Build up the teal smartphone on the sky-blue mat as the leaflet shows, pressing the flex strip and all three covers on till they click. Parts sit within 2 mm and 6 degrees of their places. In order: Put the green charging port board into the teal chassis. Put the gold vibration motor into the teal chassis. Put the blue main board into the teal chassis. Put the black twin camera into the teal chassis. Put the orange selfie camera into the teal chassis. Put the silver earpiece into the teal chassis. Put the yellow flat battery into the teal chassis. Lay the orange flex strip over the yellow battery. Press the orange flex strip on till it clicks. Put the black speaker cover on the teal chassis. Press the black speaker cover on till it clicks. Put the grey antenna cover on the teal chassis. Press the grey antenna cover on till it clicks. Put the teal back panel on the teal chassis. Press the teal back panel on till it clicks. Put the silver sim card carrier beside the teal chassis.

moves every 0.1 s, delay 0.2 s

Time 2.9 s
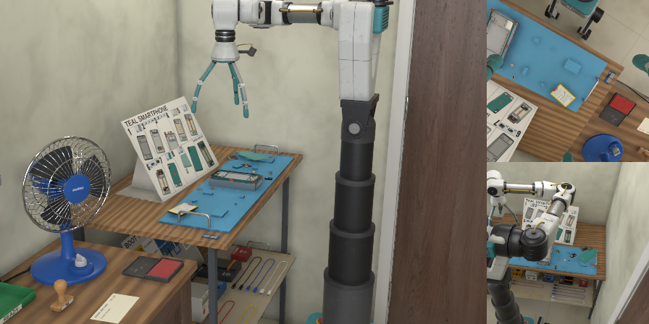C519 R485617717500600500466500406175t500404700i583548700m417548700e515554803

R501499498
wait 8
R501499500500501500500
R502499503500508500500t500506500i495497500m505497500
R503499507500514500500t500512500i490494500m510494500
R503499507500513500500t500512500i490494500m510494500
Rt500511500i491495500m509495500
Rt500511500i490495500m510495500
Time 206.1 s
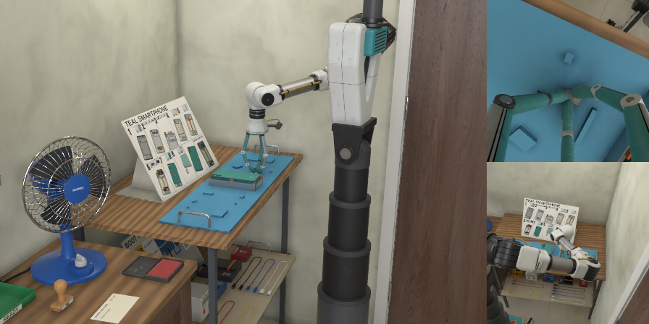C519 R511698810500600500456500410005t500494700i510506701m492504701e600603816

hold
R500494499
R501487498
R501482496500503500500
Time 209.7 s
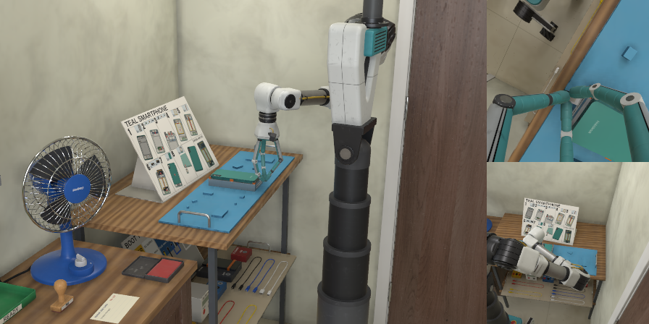C519 R518690764498600501405498532003t500496699i510503700m491503700e600621805

Rm507498497
Rm508498497
Rt500502500i492498497m509497497
hold
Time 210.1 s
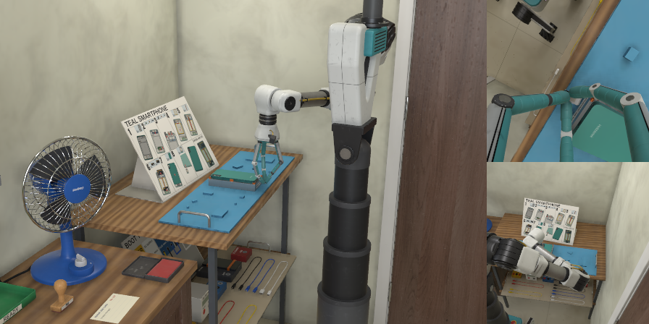C519 R518691764498600500406498533003t500496698i510503700m491503700e601621804

R499499499500501500500
R497499500499504500500t500501500i493499498m507498498
R495499501497509499500
R494499502496511499500
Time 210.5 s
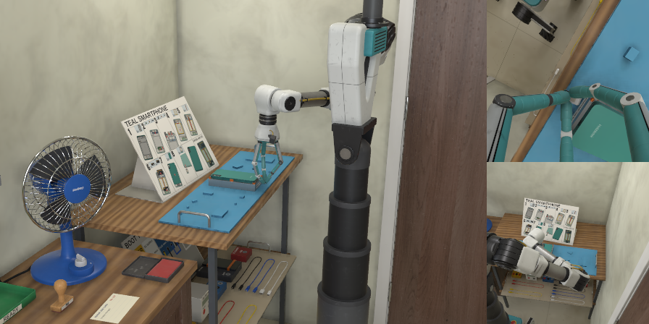C519 R518691764498600500406498533003t500497698i510503700m491503700e601621804

R494499502t500502499i492498497m509497497
R494499502
R494499501
R495499501
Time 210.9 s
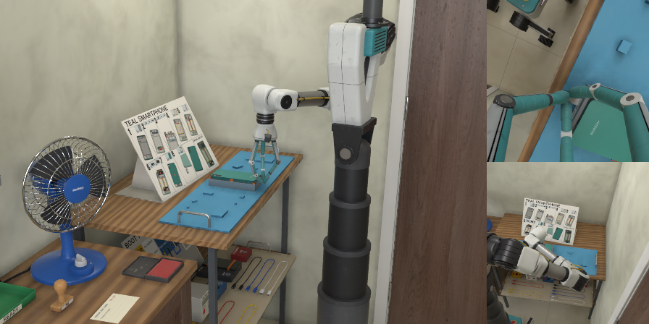C519 R516691764499600497409500542003t500497699i510503700m491503700e600622804

R496499500
R497499500
R497499500
R497499500
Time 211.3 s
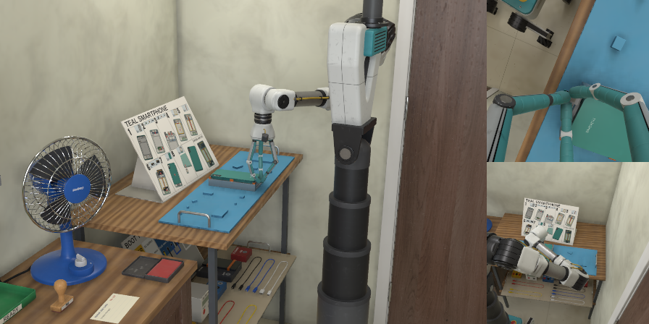C519 R514691765498600497410500543002t500497698i510503699m491503700e599622804

R496499500t500500499i493499498m508498498
R496498500
R497498500t500501500
Rt500501500
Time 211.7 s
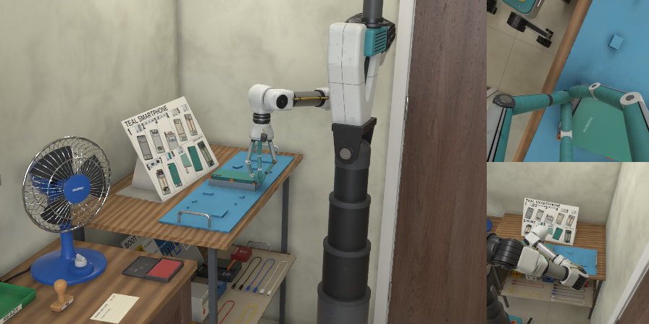C519 R513692765498600497410500543003t500497698i510502699m491503700e598622804

R499499499
Rm507498497
hold
hold
